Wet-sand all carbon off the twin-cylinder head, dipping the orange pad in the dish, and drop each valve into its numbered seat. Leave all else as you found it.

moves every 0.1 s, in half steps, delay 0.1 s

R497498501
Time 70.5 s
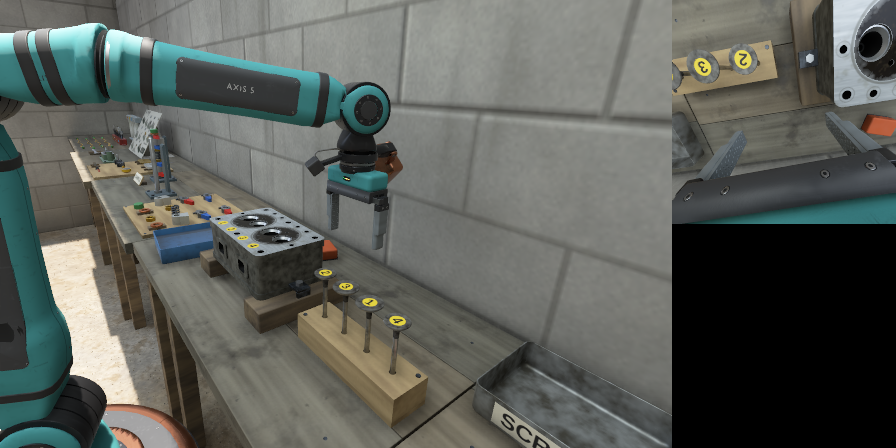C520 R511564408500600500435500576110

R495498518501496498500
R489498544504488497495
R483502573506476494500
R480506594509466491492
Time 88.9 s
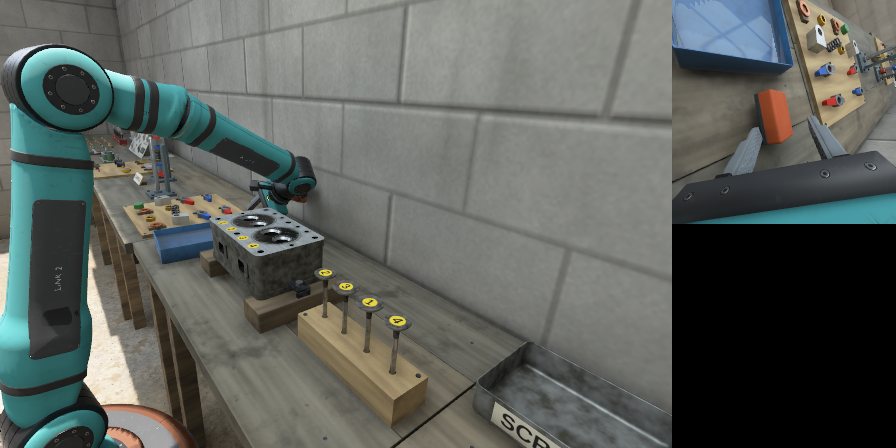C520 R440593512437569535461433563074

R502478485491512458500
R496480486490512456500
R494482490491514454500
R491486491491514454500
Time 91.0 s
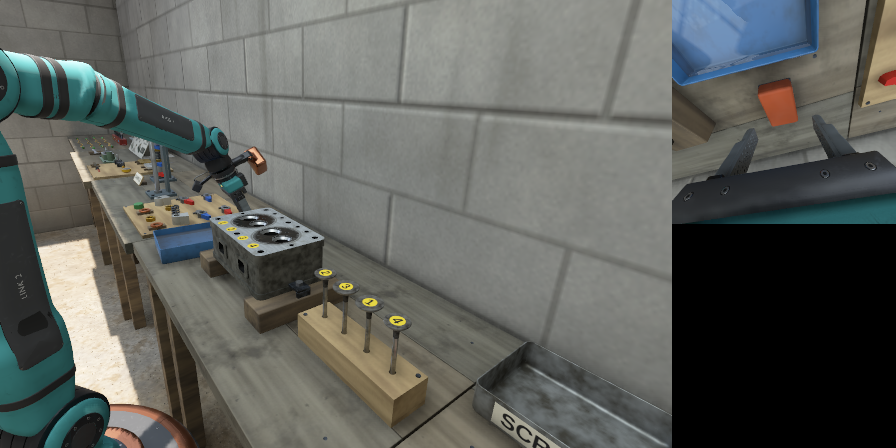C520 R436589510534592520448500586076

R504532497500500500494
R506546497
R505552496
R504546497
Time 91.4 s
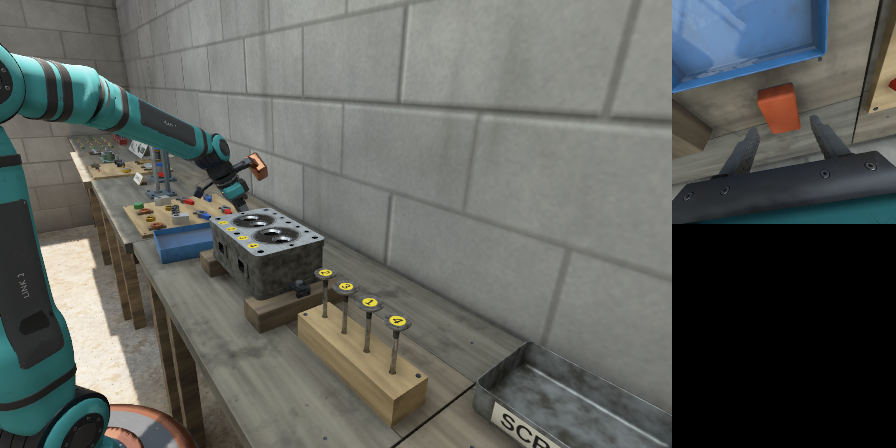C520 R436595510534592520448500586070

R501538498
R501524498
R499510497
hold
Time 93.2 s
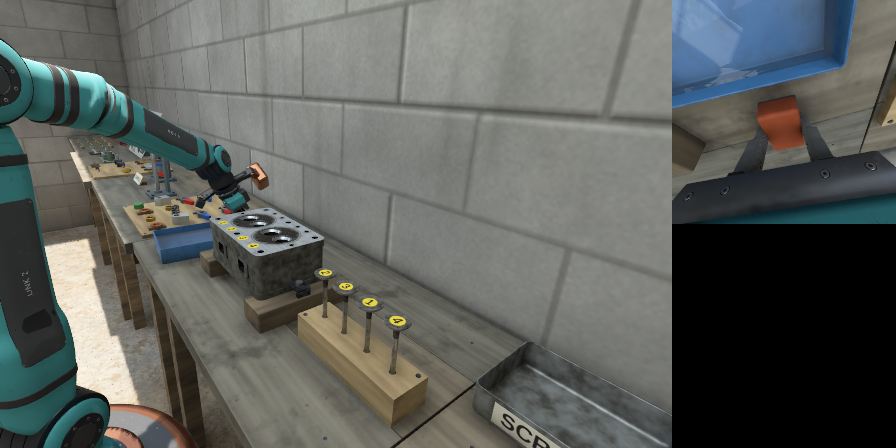C520 R437601510534592520448500586045

R494442494500492500500
R479416484500478500500
R464406471500466500500
R448416458500456500500
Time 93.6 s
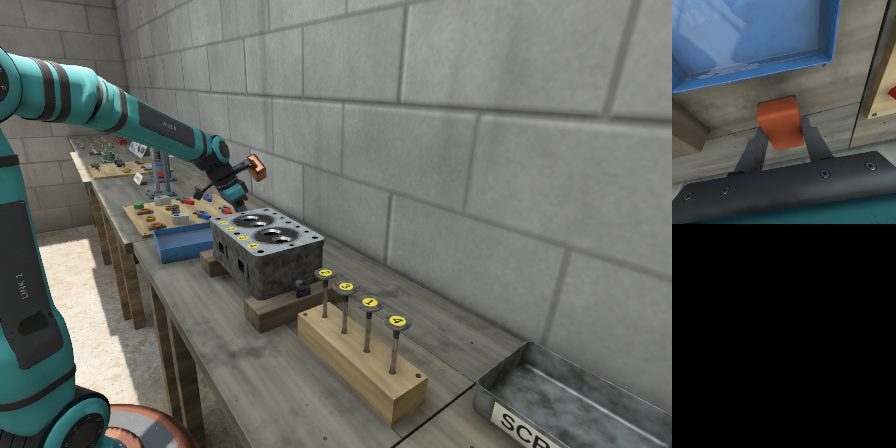C520 R435593509532592522442501582045

R439434450502454501500
R433458447502452501500
R431474443502452501500
R429486442500452500500
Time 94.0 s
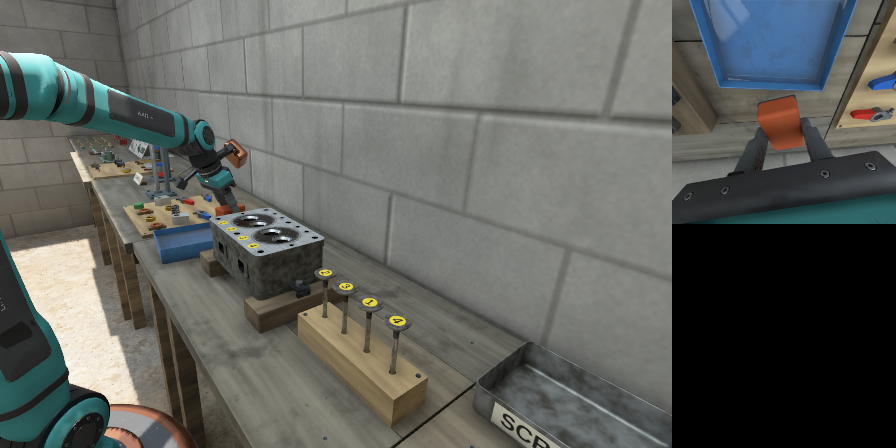C520 R425583501526592530423501564045

R426496439499452502500
R423506437499452502500
R422516434499454502500
R430522441502462501500
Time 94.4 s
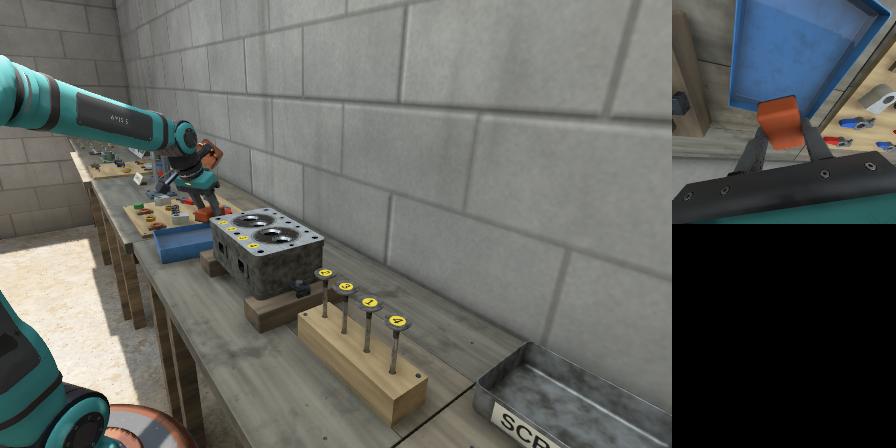C520 R413583492516592536408501540045

R443524450502472501500
R465516469
R482508483499492502500
hold
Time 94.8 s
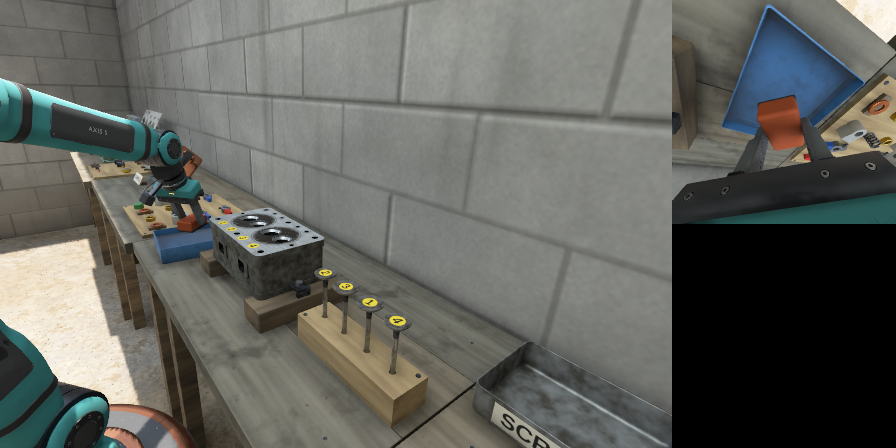C520 R404586484511592539403500525045

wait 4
R498498499
hold
hold
R498514499
R498532499
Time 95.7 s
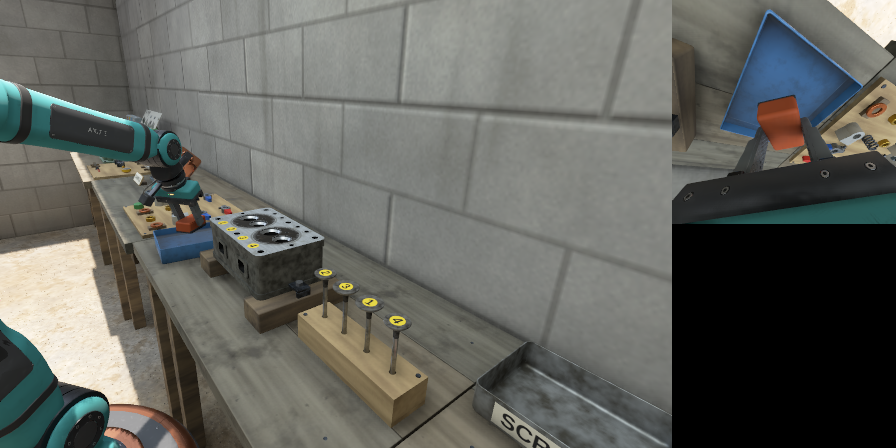C520 R404587484510592538403500525045

R498546499
R498550499
R498546499
R499538497
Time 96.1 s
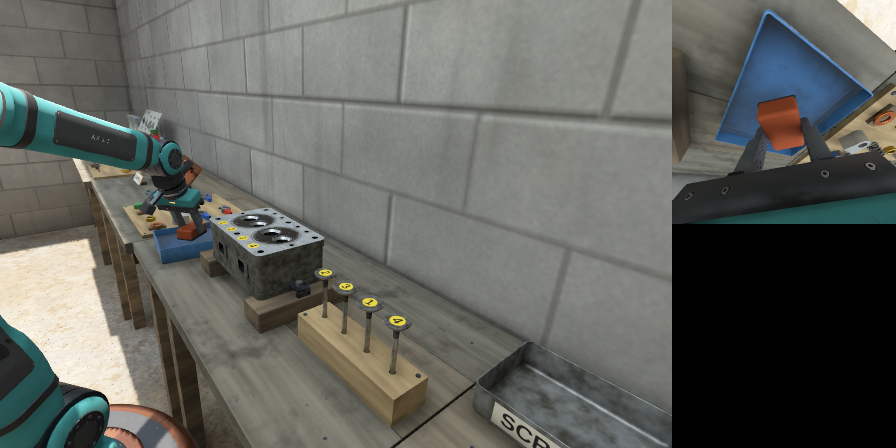C520 R404593484510592538403500525045

R499524497
hold
hold
hold
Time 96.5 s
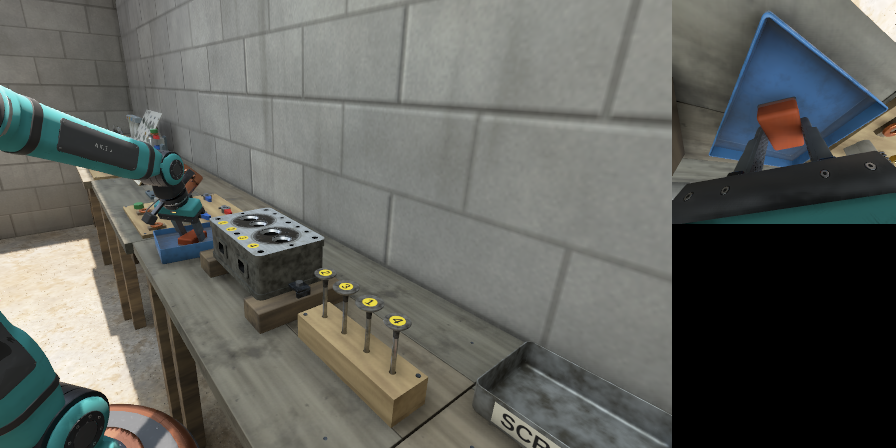C520 R404598484510592538403500525045

hold
R500470500
R501440498500502500500
R513406493500508500500
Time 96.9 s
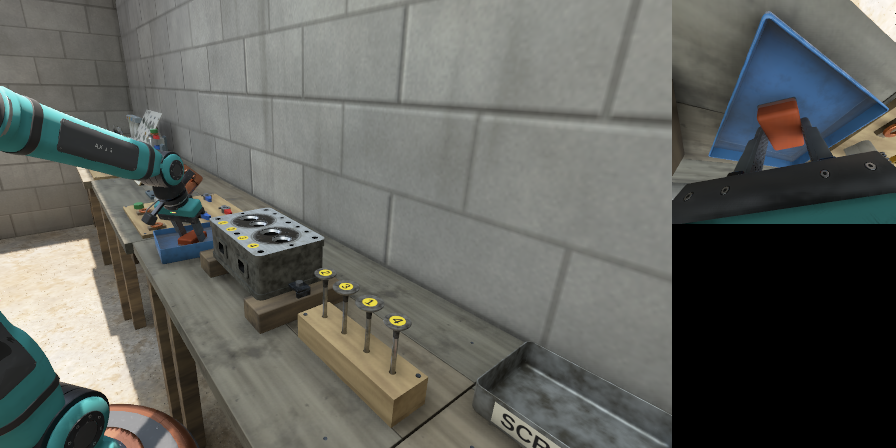C520 R404598484510592538403500525045

R528388483500518500500
R553384470500528500500
R575390459501536498500
R591402452501544498500
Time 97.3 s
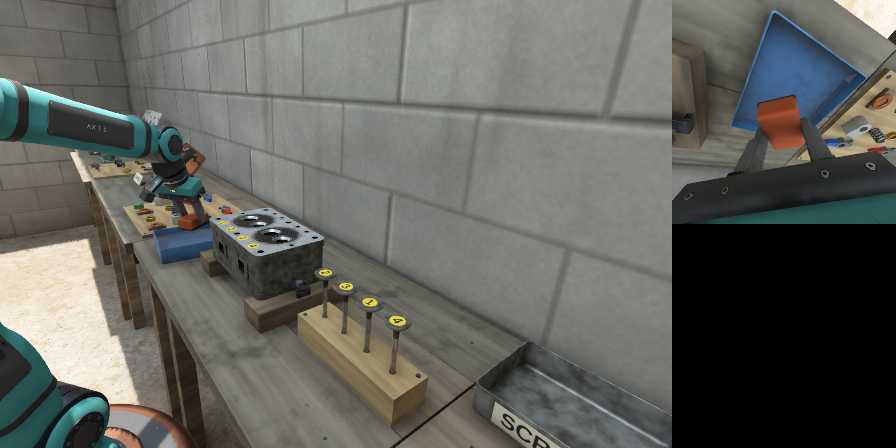C520 R408582482512592537405500532045

R599412445499548497500
R605426442499550497500
R612438438499550497500
R618450435499548497500
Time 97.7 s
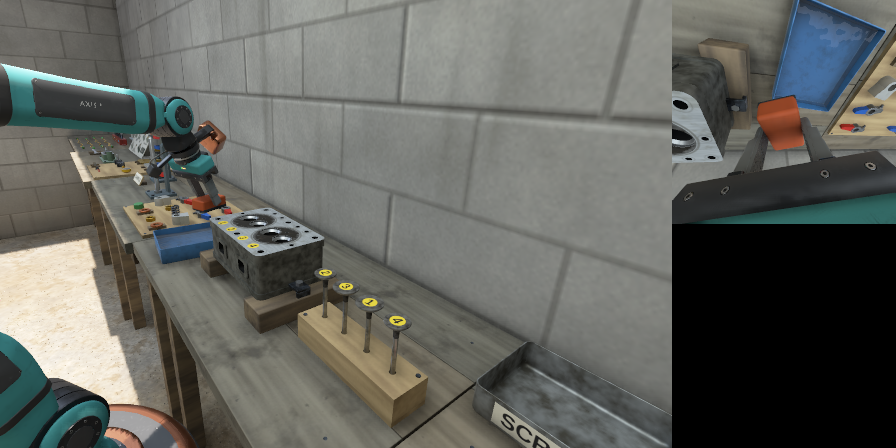C520 R423567474521592533417499555045

R619464433498546499500
R613488437498540499500
R596514446499532497500
R567532462499520497500
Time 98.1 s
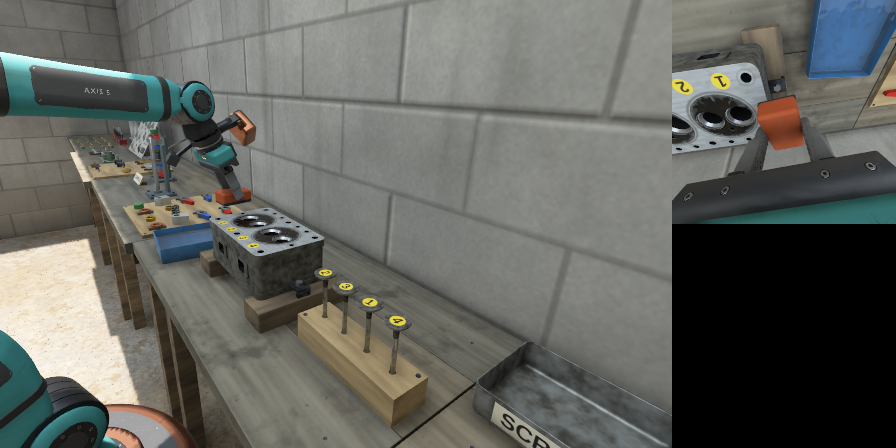C520 R442560463529592526434499575045

R535538478499512497500
R513528489
R502516496
hold
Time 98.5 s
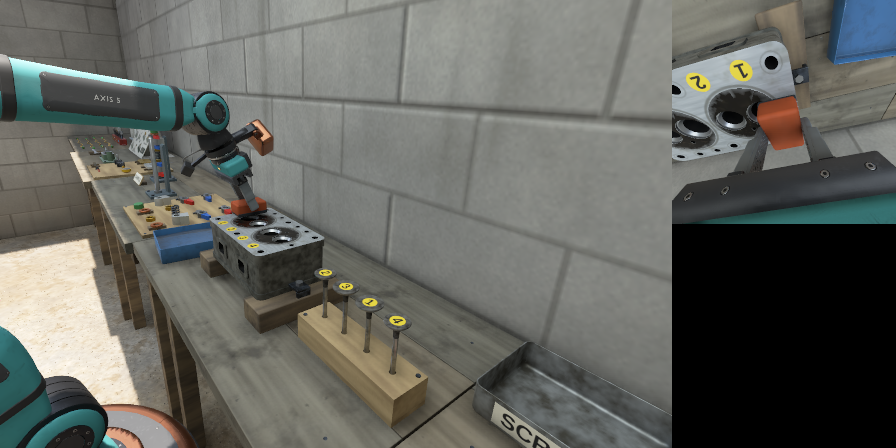C520 R451566459532592523441500581045

hold
R504502493
R519502465
R539502433
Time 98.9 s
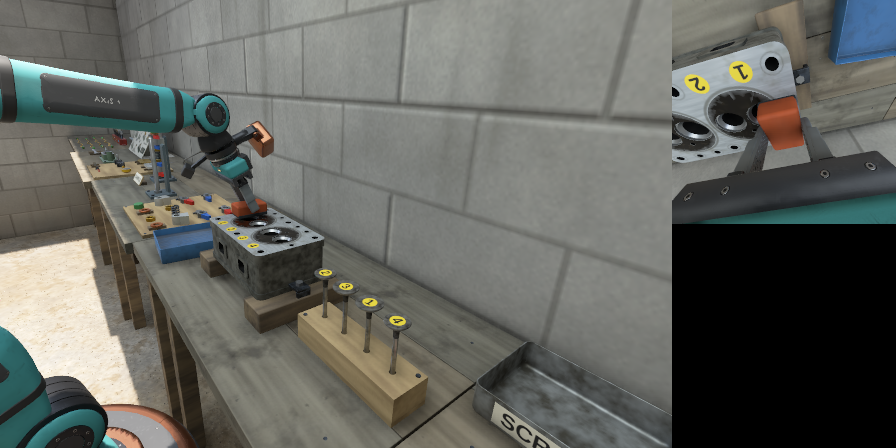C520 R451566458532592523441500581045

R553502408
R562502397
R563502393
R555502405
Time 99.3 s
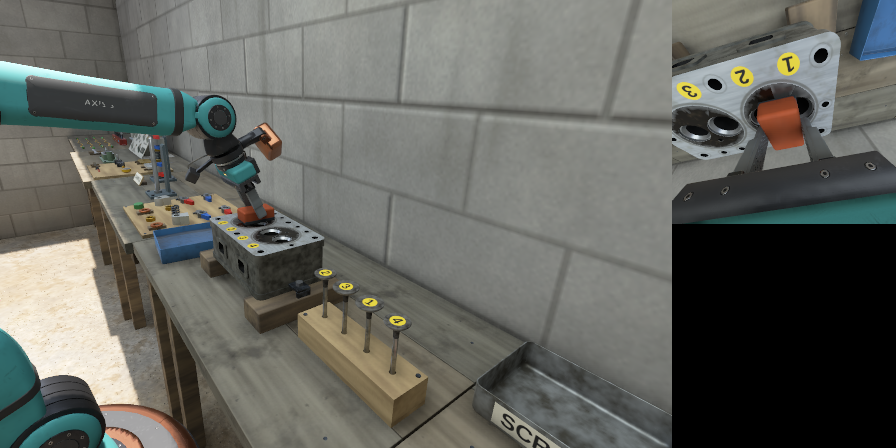C520 R458566446532592523441500581045

R516504463
R469504531
R435504585
R417504609
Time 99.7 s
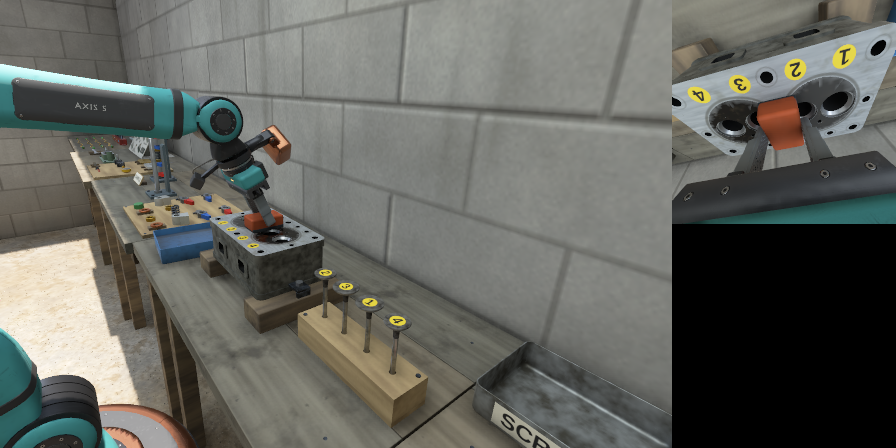C520 R463566438532592523441501581045

R412504618
R419504609
R465504547
R517502473
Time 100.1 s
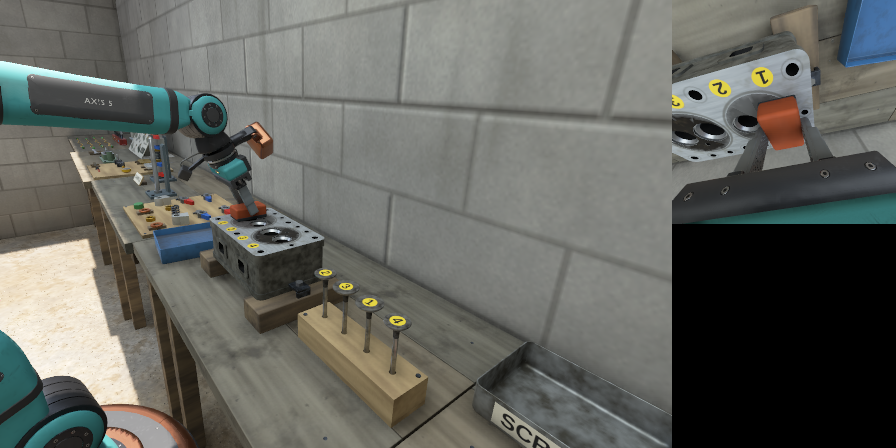C520 R450566456533592522441501581045

R558502416
R579502390
R584502382
R578502392
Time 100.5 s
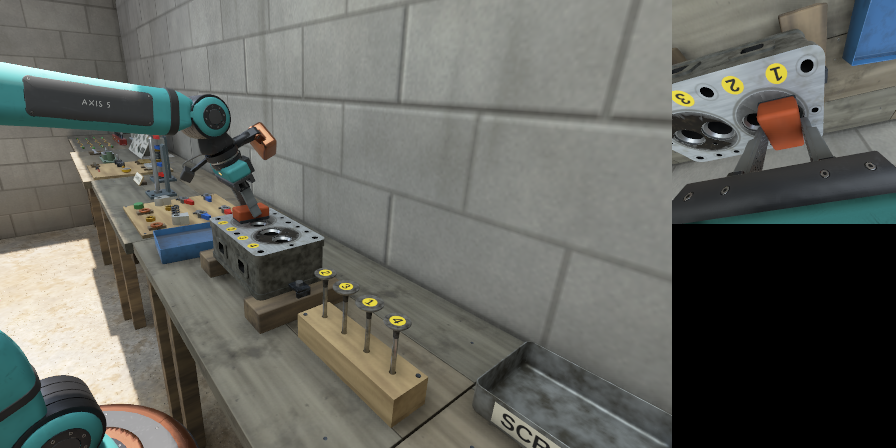C520 R455566448532592524441500581045

R532504454
R479504525
R438504583
R419504609
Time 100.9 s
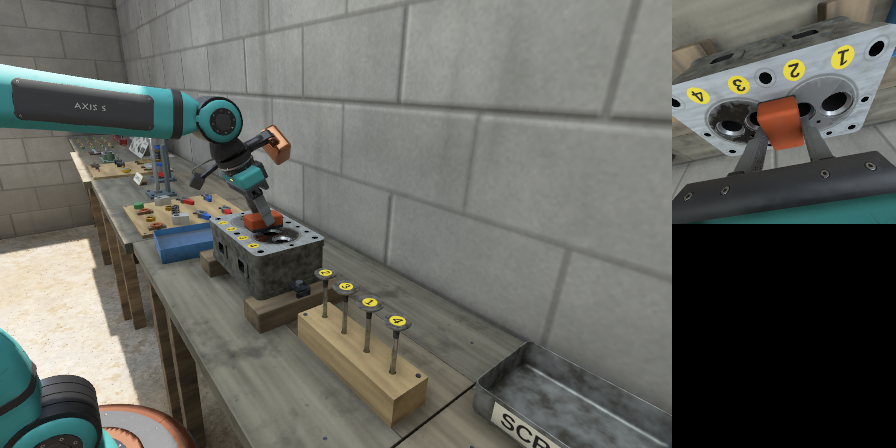C520 R463566438533592523441501581045

R412504618
R418504608
R463504546
R519504474
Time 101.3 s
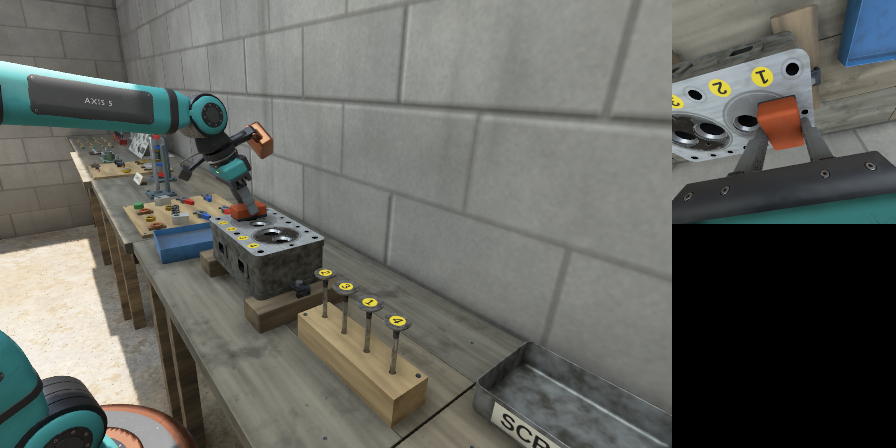C520 R450566456533592522442501581045

R560504417
R579502390
R584502382
R576502391
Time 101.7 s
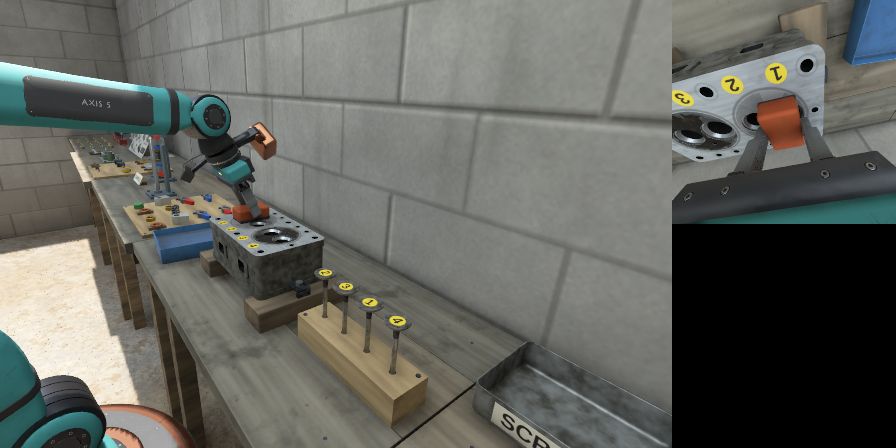C520 R455566448532592524441500581045

R532504454
R479504525
R438504583
R418504610
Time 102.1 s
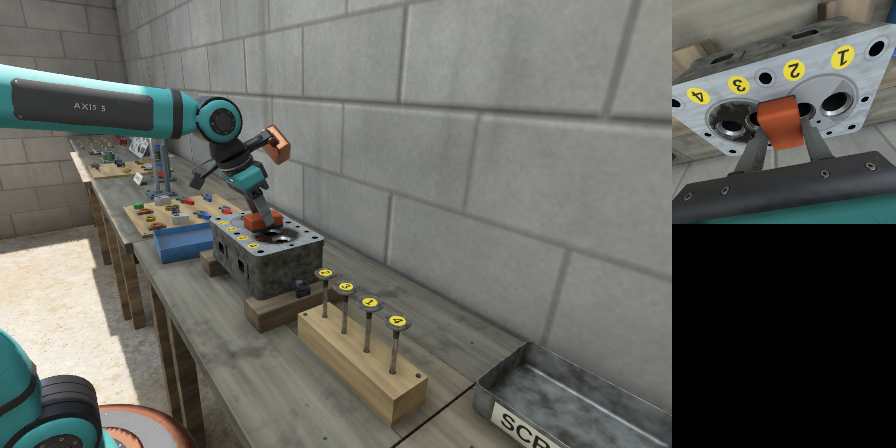C520 R463566438533592523442501581045

R412504618
R418504608
R463504546
R517504473
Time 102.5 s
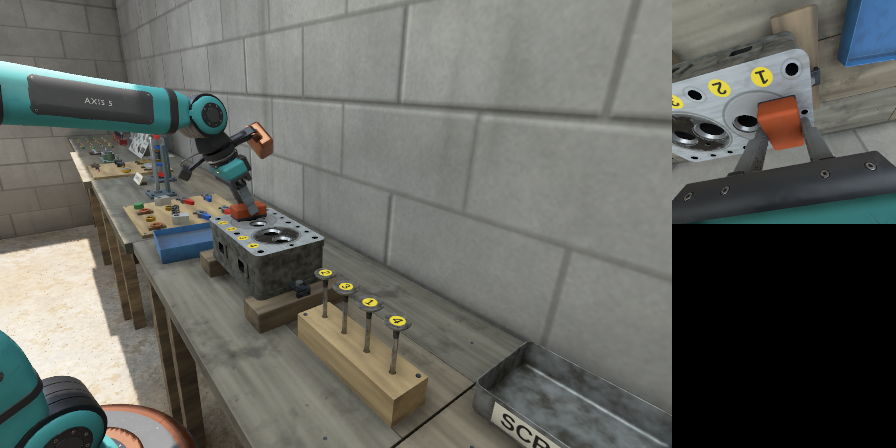C520 R450566456533592522442501581045

R560504417
R580502389
R586502381
R578502392
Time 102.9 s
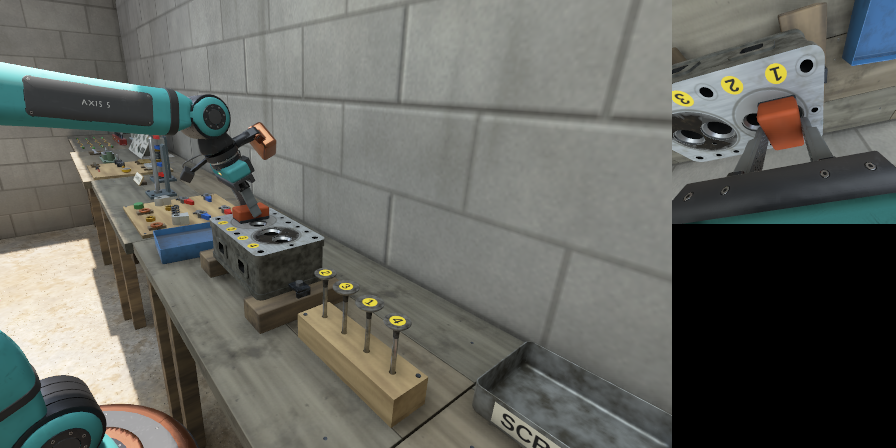C520 R455566448532592524441500581045

R532504454
R479504525
R437504582
R417504609
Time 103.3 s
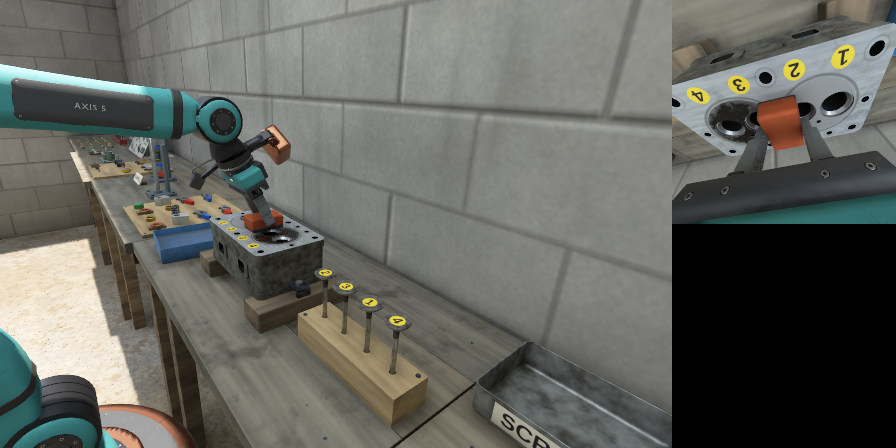C520 R463566438533592523441501581045

R412504618
R418504608
R461504545
R512504470
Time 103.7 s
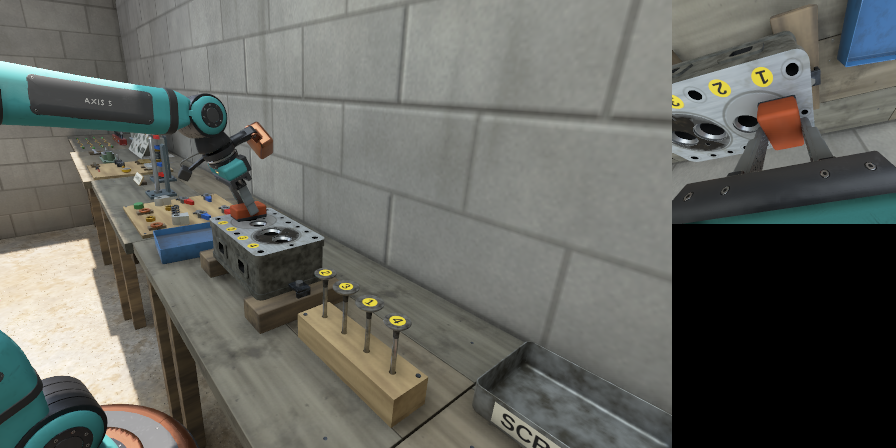C520 R450566456533592522442501581045

R551502412
R570502381
R577502373
R574502379
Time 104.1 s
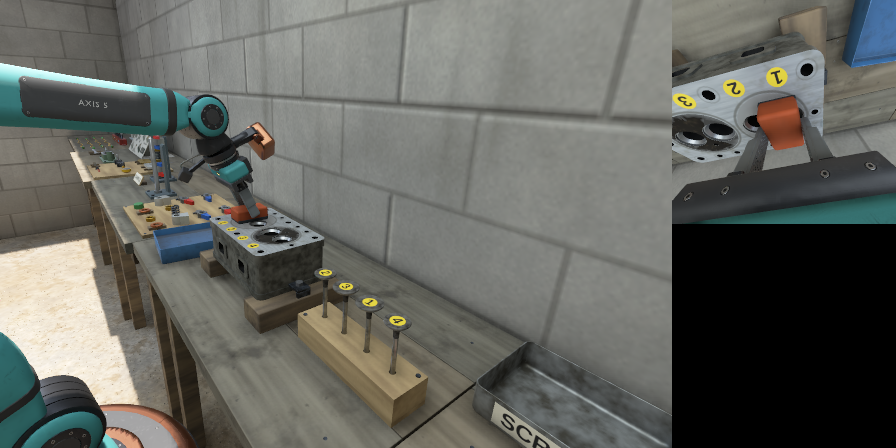C520 R454566447532592524441500581045

R553502413
hold
R511502481
hold
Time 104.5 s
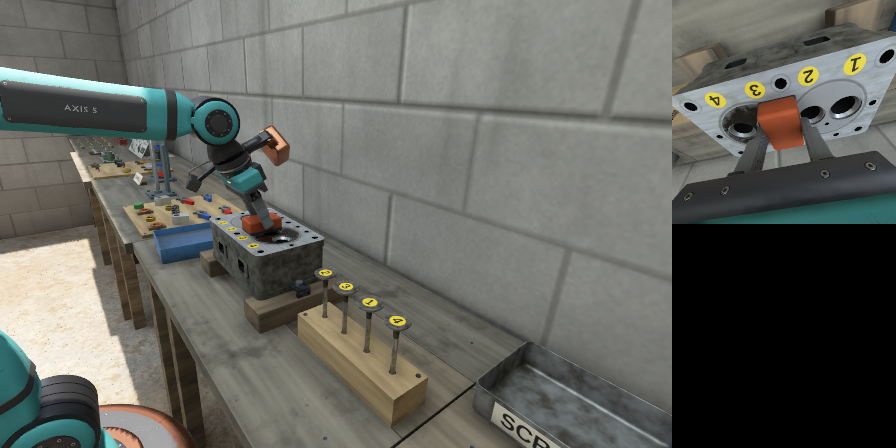C520 R464566432532592524441500581045

hold
hold
R513502480
R537502450
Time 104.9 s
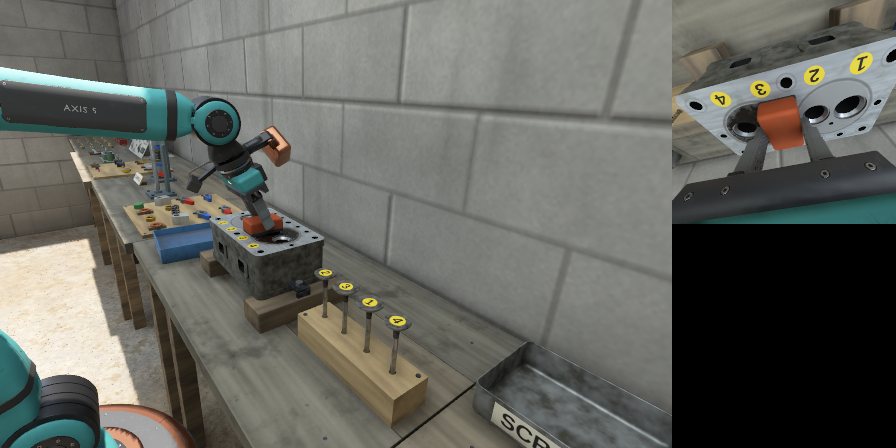C520 R464566431532592523441500581045

R560504421
R573502405
hold
R508504490
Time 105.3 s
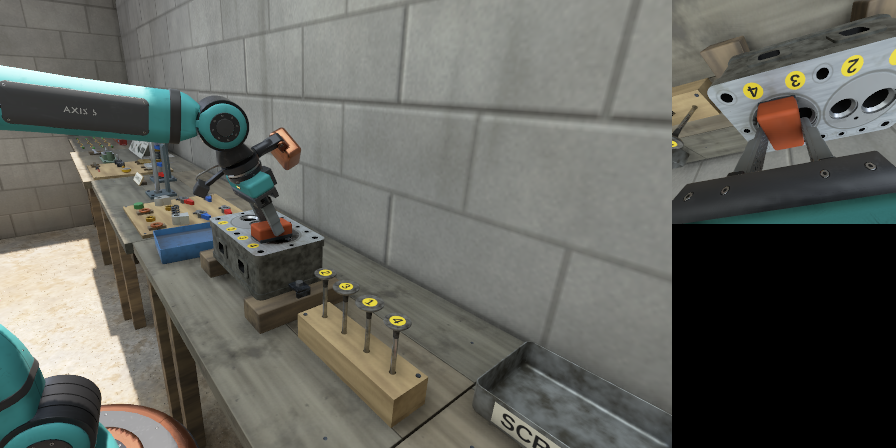C520 R472566422532592524441500581045

R465504547
R438502583
R429504596
R426504601
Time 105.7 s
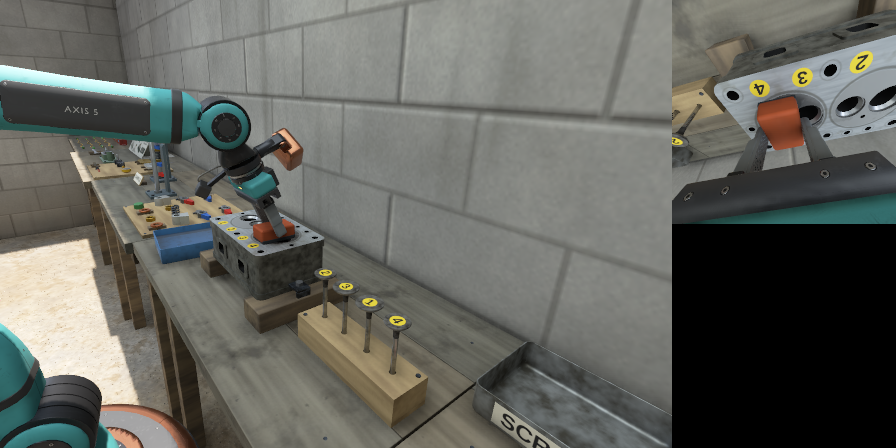C520 R470566424533592522442501581045

R453504565
R501504498
R546504437
R574502399
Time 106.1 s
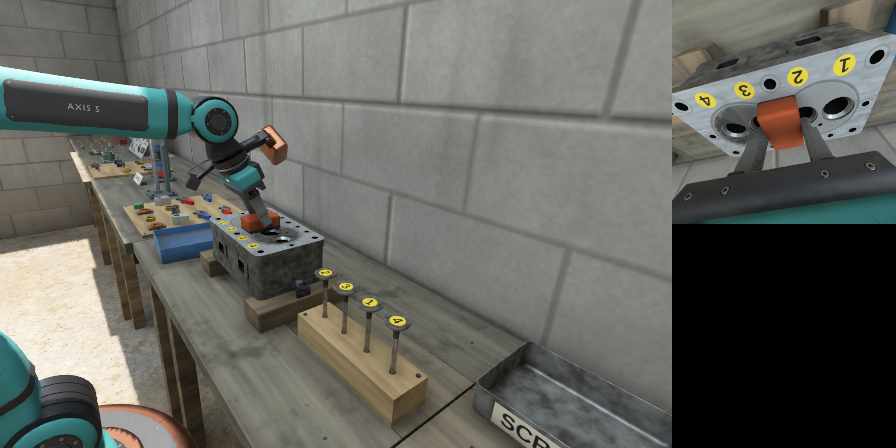C520 R463566435533592523441501581045

R584502384
R587502379
R559502418
R506502489
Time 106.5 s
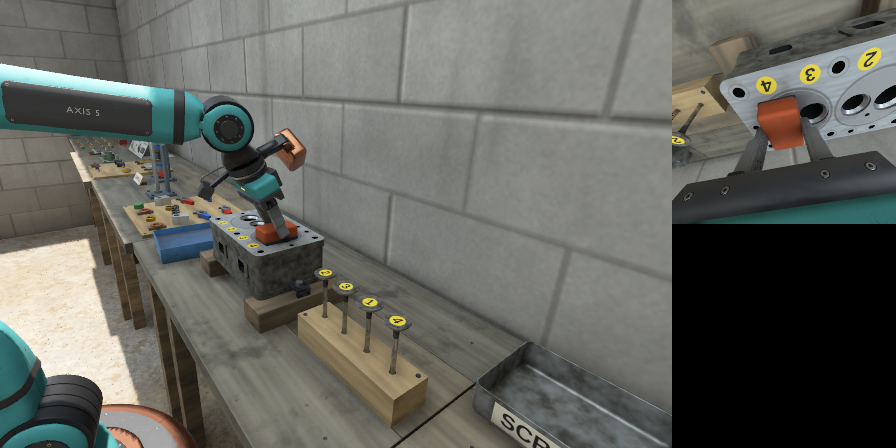C520 R475566418532592524441500581045

R456502558
R425502598
R414502615
R412502618
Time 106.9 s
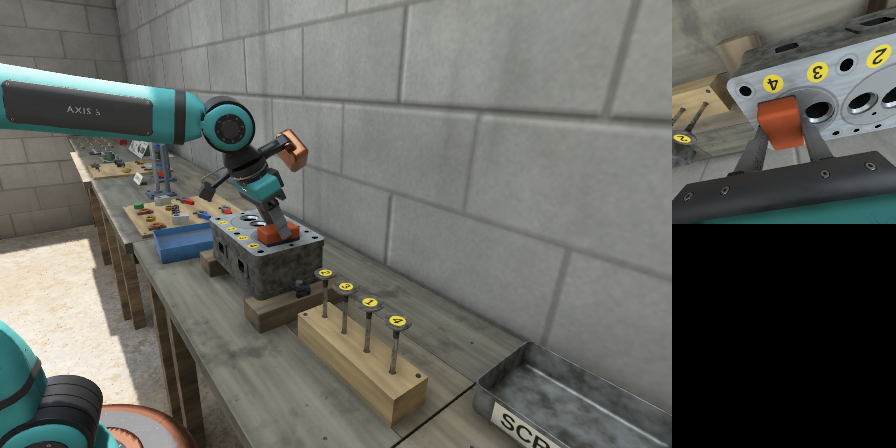C520 R473566421533592522442501581045

R440504579
R491504509
R542502441
R573502401
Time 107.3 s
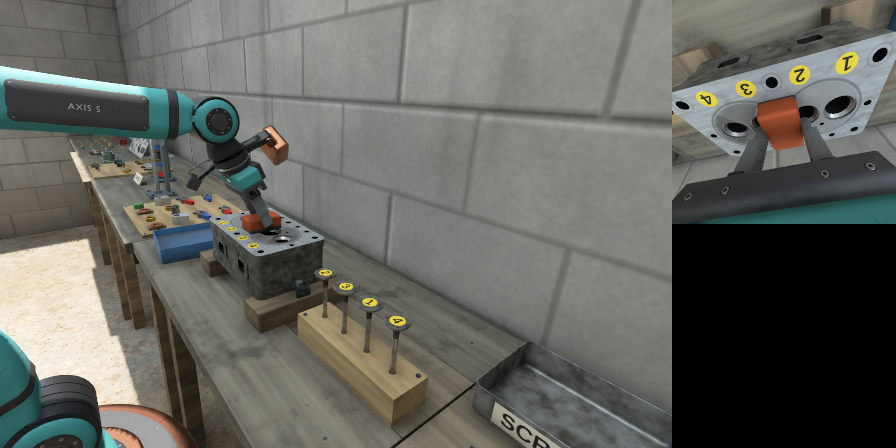C520 R463566435533592523441501581045

R584502384
R586502381
R560502421
R512504495
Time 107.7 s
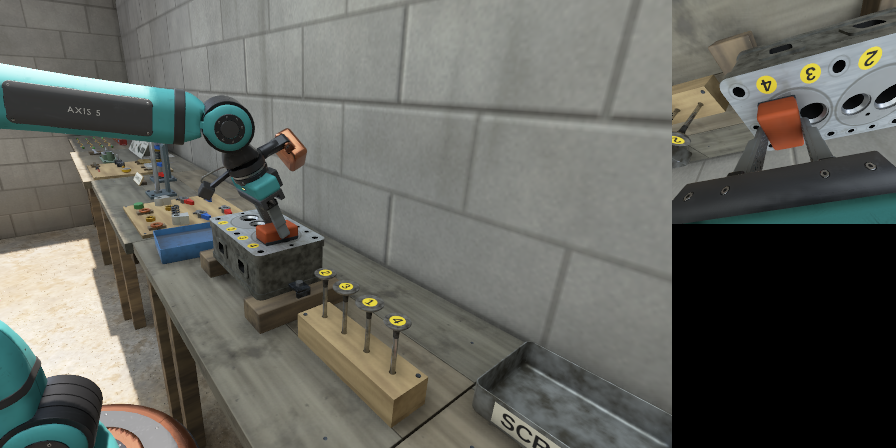C520 R475566418532592524441500581045

R467504564
R438502608
R427502624
R424504629
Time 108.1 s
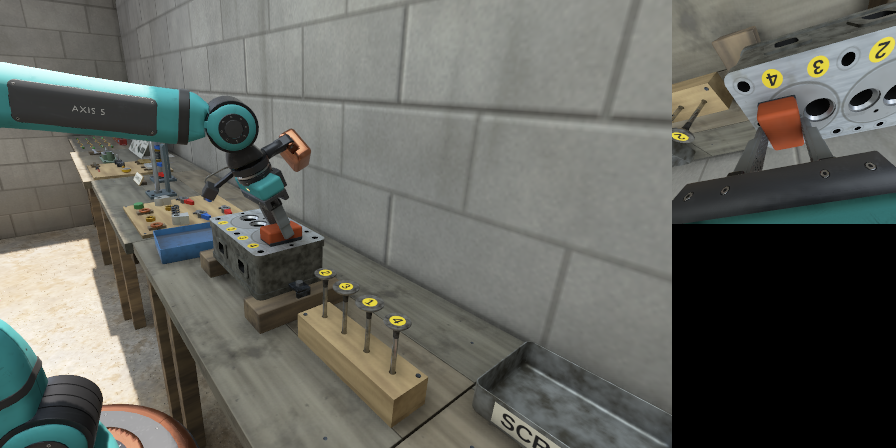C520 R474566422533592522442501581045

R451504589
R498504515
R546504446
R575502402
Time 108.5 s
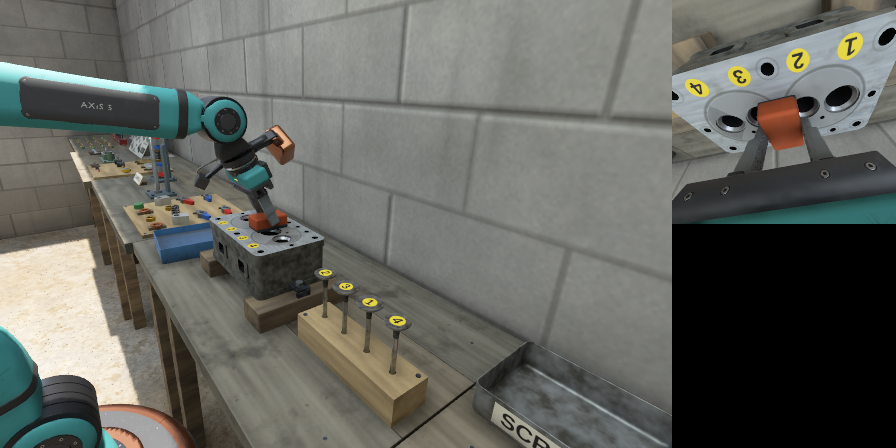C520 R466566437533592523441501581045

R584502384
R587502379
R558502420
R506502489
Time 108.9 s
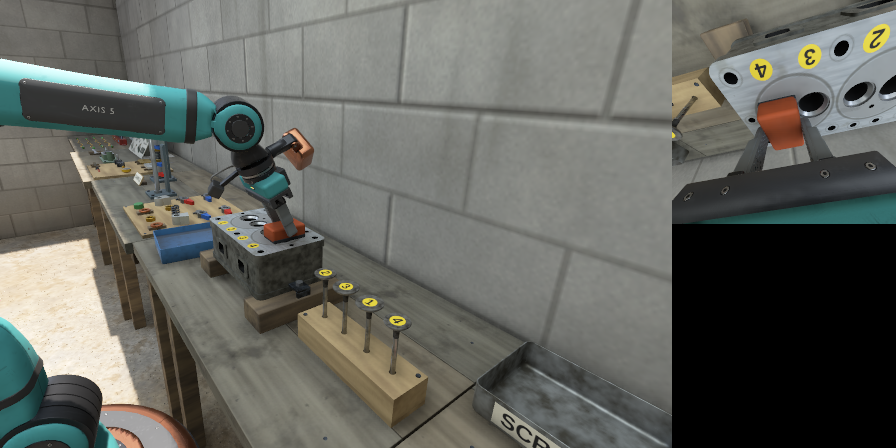C520 R479566421532592524441500581045

R456504558
R425502598
R414502615
R409504619
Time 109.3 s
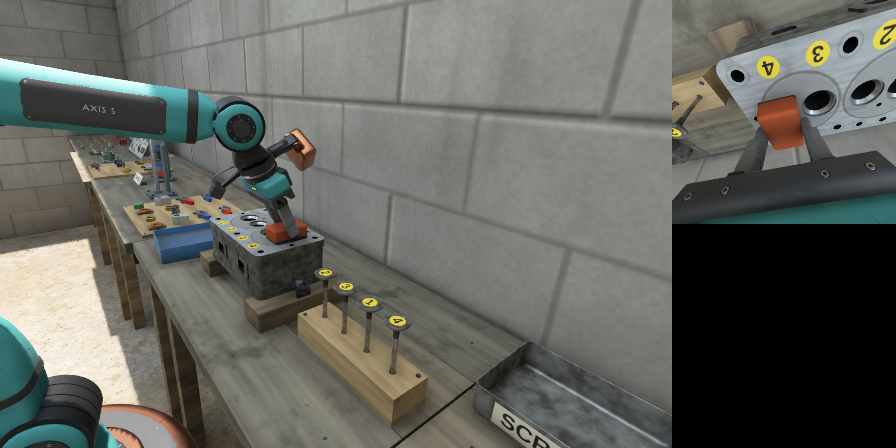C520 R476566424533592522442501581045

R439504581
R491504509
R542504441
R573502401
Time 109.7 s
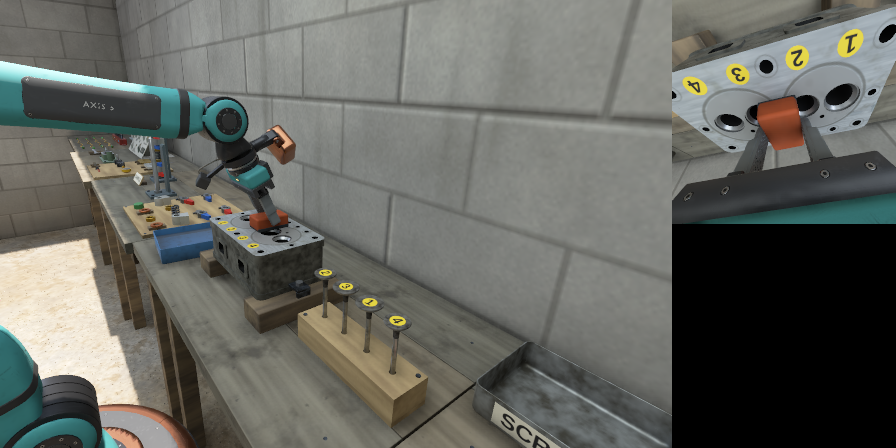C520 R466566437533592523441501581045

R584502384
R587502379
R559502418
R506502489
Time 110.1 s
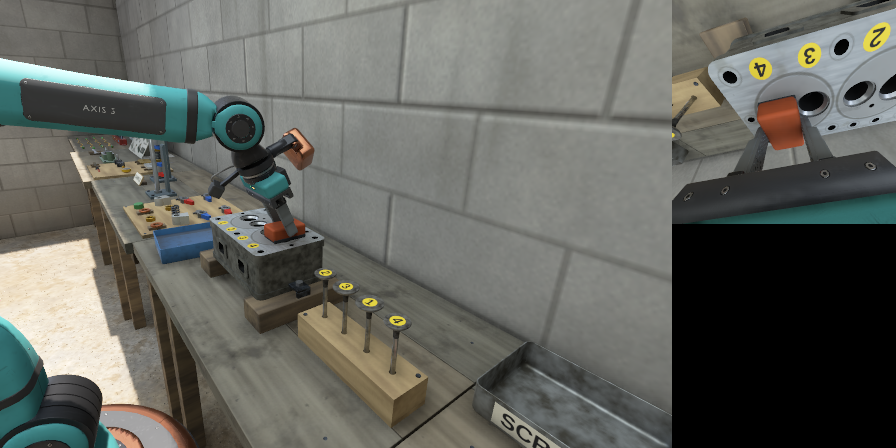C520 R479566421532592524441500581045

R456504558
R425502598
R414502615
R411504620
